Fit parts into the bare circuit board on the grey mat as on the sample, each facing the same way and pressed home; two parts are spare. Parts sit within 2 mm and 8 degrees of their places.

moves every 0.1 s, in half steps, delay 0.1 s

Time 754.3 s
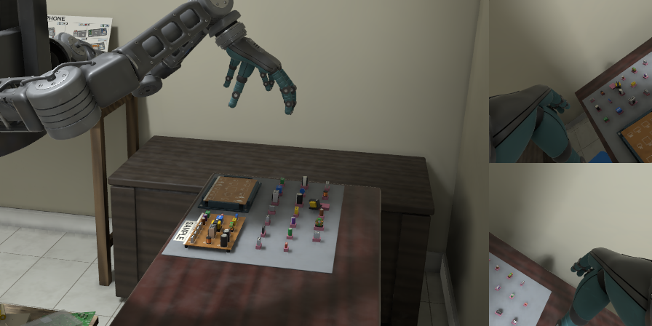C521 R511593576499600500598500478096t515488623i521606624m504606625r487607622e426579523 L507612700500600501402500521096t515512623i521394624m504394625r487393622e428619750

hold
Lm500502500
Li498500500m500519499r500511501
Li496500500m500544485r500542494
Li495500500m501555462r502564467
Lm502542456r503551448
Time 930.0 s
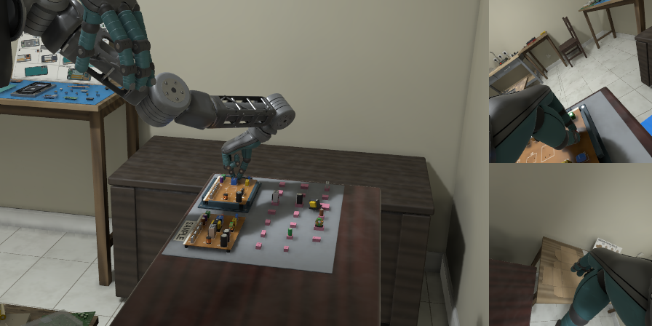C521 R460551452499600500578500437096t515488623i521606624m504606625r487607622e360537443 L500669676496600504599504485000t516462625i517446626m507455563r490457555e458601616

L499508498498500501500
hold
L499504498
hold
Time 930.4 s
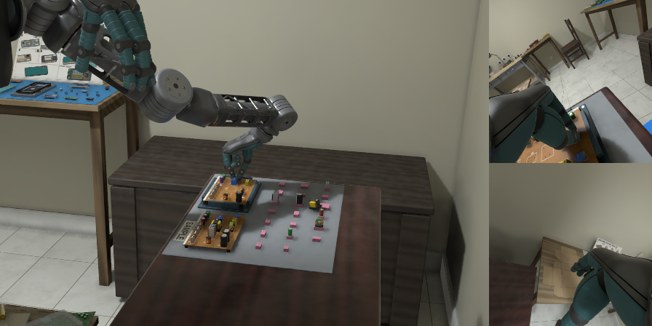C521 R460551452499600500578500437096t515488623i521606624m504606625r487607622e360537443 L500669676494600503599506486000t516462625i517446626m507455563r490457555e458600618

hold
L499500498
L499496498
L496496498501500497500
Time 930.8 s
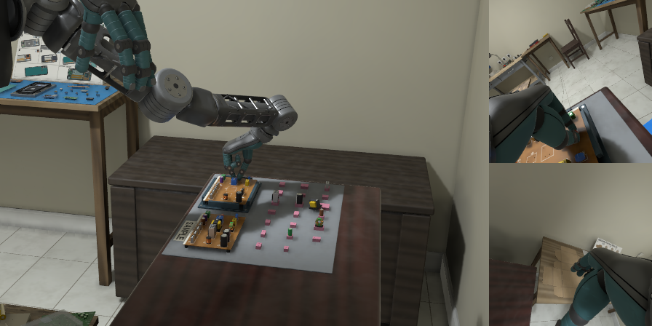C521 R460551452499600500578500437096t515488623i521606624m504606625r487607622e360537443 L500669676494600503599506486000t516462625i517446626m507455563r490457555e458600618

L496498498500500493500
L496504498
L497508499
L500506500
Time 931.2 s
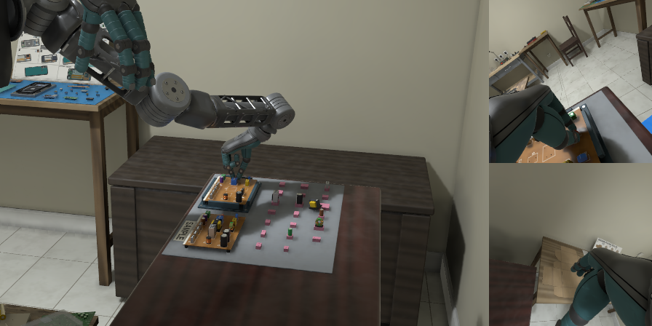C521 R460551452499600500578500437096t515488623i521606624m504606625r487607622e360537443 L499669676498600503599503486000t517462625i517447626m507455563r490457555e458601615

hold
hold
L499498498
L499496498
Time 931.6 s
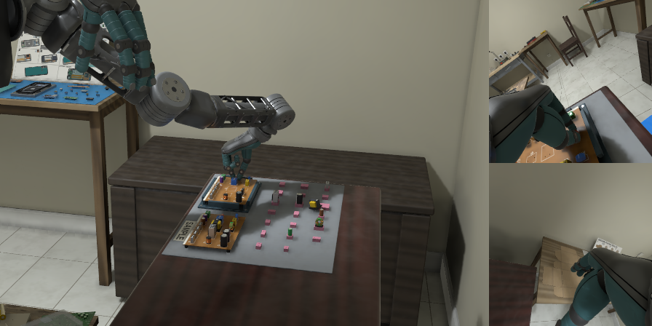C521 R460551452499600500578500437096t515488623i521606624m504606625r487607622e360537443 L500669676497600503599503486000t517462625i517446626m507455563r490457555e458601615

L498496501498500504500
L499500506496500505500
L499504506498500504500
L499506503
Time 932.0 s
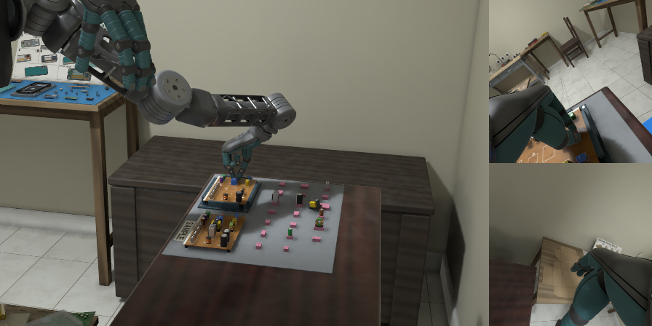C521 R460551452499600500578500437096t515488623i521606624m504606625r487607622e360537443 L500669676496600501599505486000t517462625i517446626m507455563r490457555e458600617

L498506501
hold
hold
L497500499
